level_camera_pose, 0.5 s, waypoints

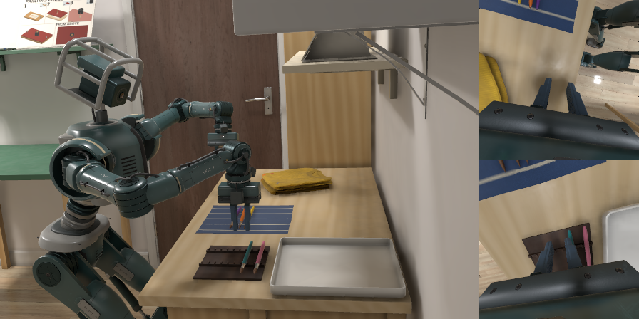R -25 523 1382, 1 100 1, 98 0 -18, 23. L -88 481 1905, -5 96 -26, -98 -1 17, 30. Base. Camera 591, -1 24 97, 100 6 0
R494631596501600501598500482023 L478620726495596474402499517030 B500500500

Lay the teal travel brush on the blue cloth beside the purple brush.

R496633572501600500598500482023
